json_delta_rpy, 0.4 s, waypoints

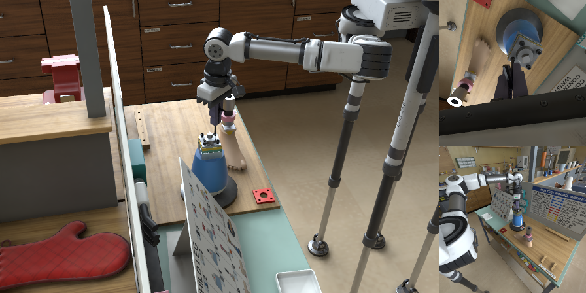R 718 171 1059, 1 -1 -100, 77 63 0, 4. Base. Camera 989 1281 1865, -20 -76 -62, -97 23 3

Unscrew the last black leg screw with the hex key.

{"arm": {"position": {"x": 1.1, "y": 0.0, "z": 8.4}, "rotation": {"roll": 0.3, "pitch": 0.2, "yaw": -25.6}, "grip": 0.00}, "base": {"forward": 0.0, "left": 0.1, "turn_left": 0.0}}
